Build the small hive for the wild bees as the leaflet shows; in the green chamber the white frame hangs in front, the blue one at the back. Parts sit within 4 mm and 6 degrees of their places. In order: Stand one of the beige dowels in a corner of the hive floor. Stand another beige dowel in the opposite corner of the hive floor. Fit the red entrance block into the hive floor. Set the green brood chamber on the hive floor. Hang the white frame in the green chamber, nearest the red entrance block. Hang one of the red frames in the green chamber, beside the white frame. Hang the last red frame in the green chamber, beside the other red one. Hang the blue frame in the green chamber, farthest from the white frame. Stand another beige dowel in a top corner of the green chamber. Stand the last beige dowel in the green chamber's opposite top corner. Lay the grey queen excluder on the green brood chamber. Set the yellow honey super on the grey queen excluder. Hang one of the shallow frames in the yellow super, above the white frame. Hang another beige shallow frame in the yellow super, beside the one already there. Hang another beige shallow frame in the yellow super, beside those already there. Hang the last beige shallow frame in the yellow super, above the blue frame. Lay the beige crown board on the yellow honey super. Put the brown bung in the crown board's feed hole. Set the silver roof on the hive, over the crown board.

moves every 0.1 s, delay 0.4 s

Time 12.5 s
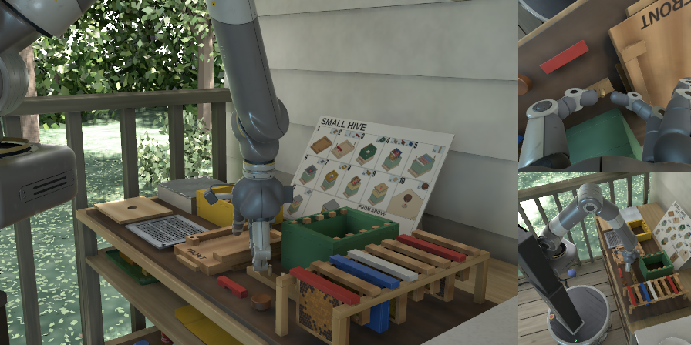C513 R500601494499600509488491599019t500477658i530622659m500520660r470622659e471444454

Rt500505500i500502498m500495500r500502498
hold
Rt500505500m500495500
Rt500504500i500503497m500495500
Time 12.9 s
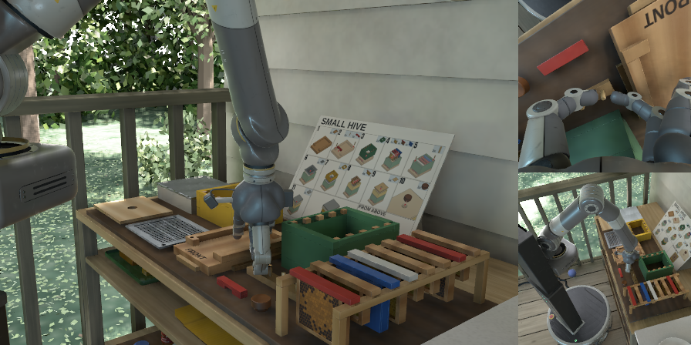C513 R500602494499600509488491599019t500477658i530622659m500520660r470622659e472445454

Rt500503500m500495500
Rt500503500m500495500
Rt500500499m500499499
Rt500502498i500502498m500496497r500501499
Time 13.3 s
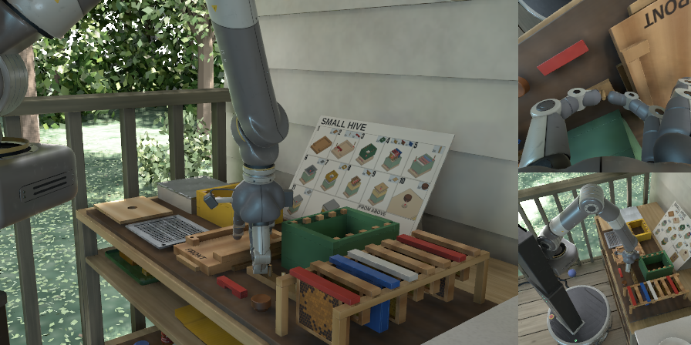C513 R500602494499600509488491599009t500482658i530621660m500515660r470621660e472445454

Rt500504497i500498502m500492495r500497502
Rt500505497i500494505r500493505
R500497500t500506497i500493506m500491496r500493505
R500492500i500492506m500492496r500496503
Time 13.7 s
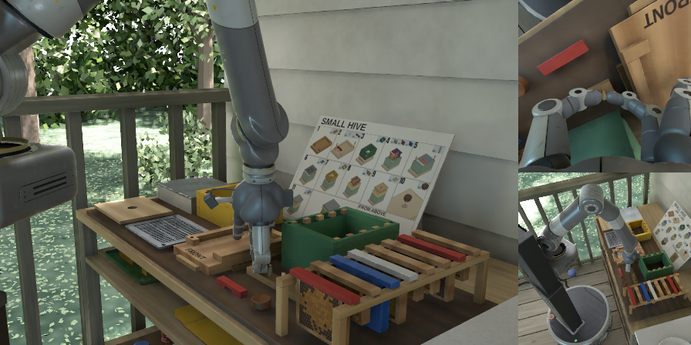C513 R500602494499600509488491599006t500483658i530621661m500512660r470621660e472445454

R499484500i500494504r500498501
R498473502i500495503
R493470506
R485475513i500495503r500503498
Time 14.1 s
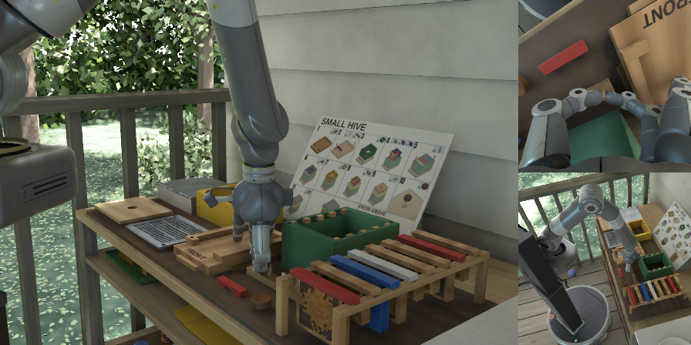C513 R500601494499600509488491599003t500484657i530614666m500510659r470610669e472445454

R476484522i500494503
R468493529
R463498532i500495502
R462499533i500495502
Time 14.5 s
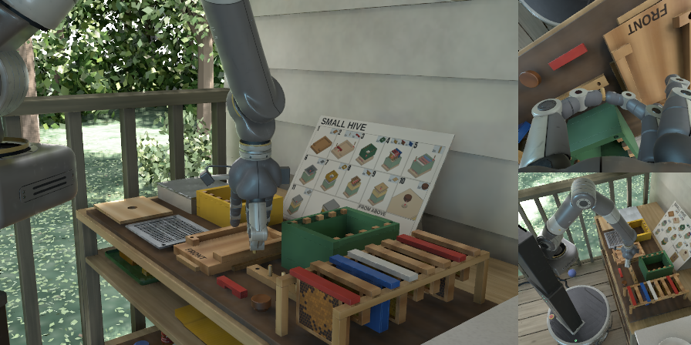C513 R498590496499600509488491599003t500484657i530607670m500510659r470603673e465438451

R463499532i500494503
R463500532
R468502528
R475506522
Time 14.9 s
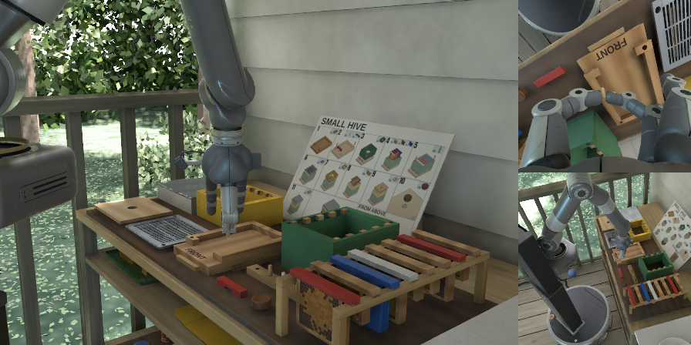C513 R483587509499600508488492599003t500484657i530600674m500510659r470604673e457433459

R484509514
R492511507
R497510503
R499506501
